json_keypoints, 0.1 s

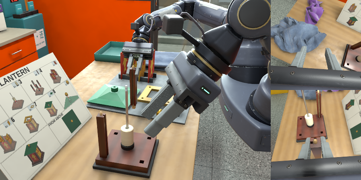R 503 -26 215, 13 78 -62, 99 -16 -1, 21. L 412 463 336, 63 12 -77, 18 -98 0, 44. Base. Camera 396 840 582, 10 -89 -45, -99 -11 -1
{"right": {"points": [487.6, -119.3, 289.0, 482.3, -22.6, 215.2, 523.2, -29.4, 215.0]}, "left": {"points": [336.4, 449.2, 427.8, 417.9, 431.7, 335.6, 406.4, 495.0, 335.9]}, "base": [0.0, 0.0, 0.000]}

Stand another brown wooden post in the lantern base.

{"right": {"points": [506.9, -72.9, 289.0, 507.0, 22.3, 214.4, 537.0, 17.4, 214.4]}, "left": {"points": [336.1, 449.4, 427.7, 417.7, 431.8, 335.6, 406.2, 495.1, 335.8]}}
